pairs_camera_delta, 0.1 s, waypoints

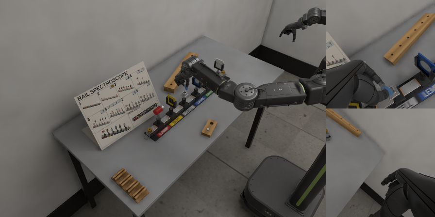R 784 -447 1718, 0 71 71, -74 -48 48, 52, tips 13 -4 105, 12 83 105, 6 36 62, -8 34 55, -18 33 50. L 119 -124 1443, 29 67 69, 73 31 -61, 1, tips 13 -31 104, 13 -51 105, 6 -38 52, -8 -35 47, -18 -35 43. Base. Camera 1113, -1 -71 -71

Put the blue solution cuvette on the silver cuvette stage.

R: position x=+0 y=+0 z=-1 grip=+1 thumb thumb_x=+0 thumb_y=+0 thumb_z=+0 index index_x=+0 index_y=+0 index_z=+0 middle middle_x=+0 middle_y=+0 middle_z=+0 ring ring_x=+0 ring_y=+0 ring_z=+0 little little_x=+0 little_y=+0 little_z=+0 | L: position x=-8 y=+6 z=+16 rotation rx=-0.1 ry=+0.4 rz=+0.0 grip=-1 thumb thumb_x=+1 thumb_y=-11 thumb_z=-4 index index_x=+2 index_y=+10 index_z=-3 middle middle_x=+0 middle_y=+0 middle_z=+0 ring ring_x=-1 ring_y=+0 ring_z=+0 little little_x=+1 little_y=+1 little_z=+1 | base forward=+0 left=+0 turn_left=+0.0
